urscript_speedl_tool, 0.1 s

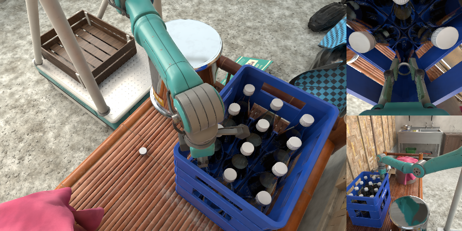R 62 571 231, 10 99 1, 12 0 -99, 25. Camera 867, -2 85 53, 100 2 0

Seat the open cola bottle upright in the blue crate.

speedl(in_tool([0.006, -0.004, 0.020, 0.00, 0.07, 0.01]), a=5)
rq_move(154)
